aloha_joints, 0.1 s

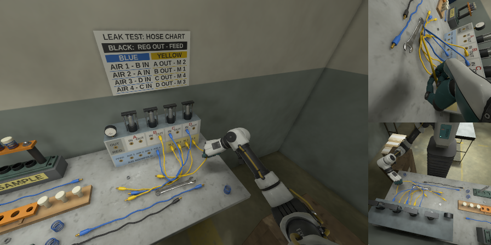R joints 17 42 99 73 -80 -76, 502 -356 926, 39 -8 -92, 21 98 0, 0, tips 17 41 107, 19 51 108, 7 45 64, -10 42 57, -22 41 52. Torso joints 379. Base. Head -22 33. Camera 84 -39 1500, 76 -31 -56, -38 -93 0
[0.299, 0.734, 1.733, 1.270, -1.399, -1.322, 0.00, 0.017, 0.041, 0.107, 0.019, 0.051, 0.108, 0.007, 0.045, 0.064, -0.010, 0.042, 0.057, -0.022, 0.041, 0.052, 0.379, 0.000, 0.000, 0.000, -0.385, 0.578]

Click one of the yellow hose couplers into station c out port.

[0.243, 0.811, 1.865, 1.287, -1.397, -1.067, 0.00, 0.018, 0.047, 0.104, 0.020, 0.045, 0.104, 0.007, 0.045, 0.064, -0.011, 0.042, 0.058, -0.021, 0.040, 0.053, 0.379, 0.000, 0.000, 0.000, -0.385, 0.579]
